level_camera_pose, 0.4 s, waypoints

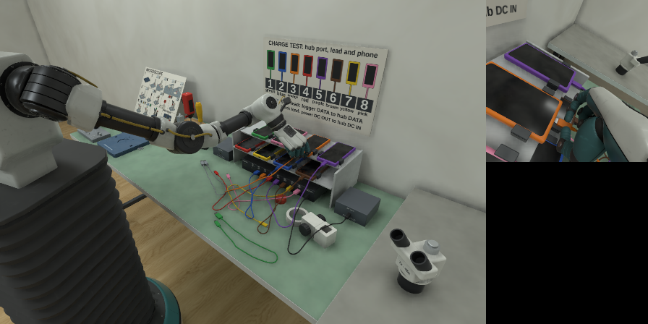R 178 548 910, 14 98 15, 74 -1 -67, 1, tips 18 34 106, 20 57 108, 7 45 63, -10 43 56, -22 42 51. Base. Camera 1442, -2 52 85, 100 4 0
R545637478514598515574499433001t500500500i500500500m500500500r500500500l500500500 B500500500

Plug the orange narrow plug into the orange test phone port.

R545637478514598514575499433000t503518490i502483488r500501500
